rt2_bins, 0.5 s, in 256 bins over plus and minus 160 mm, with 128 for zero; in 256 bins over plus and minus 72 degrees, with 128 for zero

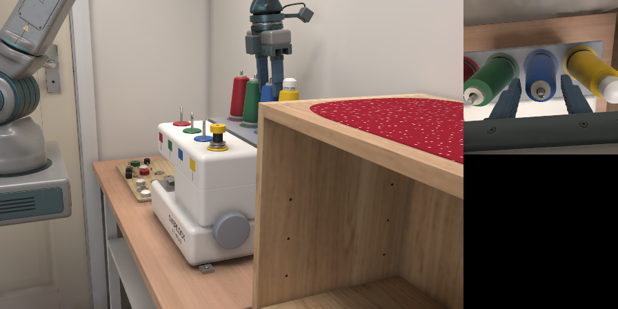R 579 -232 1023, 10 -1 -100, 1 -100 1, 51. Camera 114 -1116 1160, 38 88 -27, 92 -39 2

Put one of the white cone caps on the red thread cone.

0 124 133 153 128 128 128 137
